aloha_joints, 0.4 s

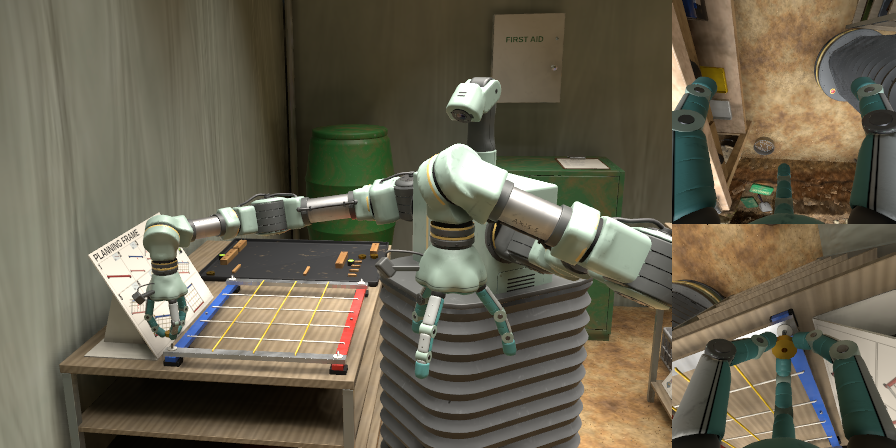R joints 78 40 -74 56 -138 111 -116, 614 -388 85, 0 0 -100, 8 -100 0, 20, tips 0 -17 146, 15 10 146, -17 9 146. L joints 119 72 -91 108 -132 148 -111, 382 417 327, 0 0 -100, 0 -100 0, 142, tips 0 82 147, 71 -41 147, -71 -41 147. Torso joints 356. Base. Camera 904 1159 743, -41 -87 -26, -90 43 -2
[2.081, 1.255, -1.580, 1.880, -2.310, 2.584, -1.934, 1.00, 0.000, 0.082, 0.147, 0.071, -0.041, 0.147, -0.071, -0.041, 0.147, 1.354, 0.699, -1.291, 0.976, -2.415, 1.937, -2.032, 0.14, 0.000, -0.017, 0.146, 0.015, 0.010, 0.146, -0.017, 0.009, 0.146, 0.356, 0.000, 0.000, 0.000]

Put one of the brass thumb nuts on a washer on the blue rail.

[2.082, 1.255, -1.580, 1.880, -2.310, 2.584, -1.934, 1.00, 0.000, 0.082, 0.147, 0.071, -0.041, 0.147, -0.071, -0.041, 0.147, 1.336, 0.693, -1.318, 0.959, -2.377, 1.879, -2.219, 0.04, -0.001, 0.001, 0.137, -0.011, -0.001, 0.130, 0.011, -0.005, 0.127, 0.356, 0.000, 0.000, 0.000]
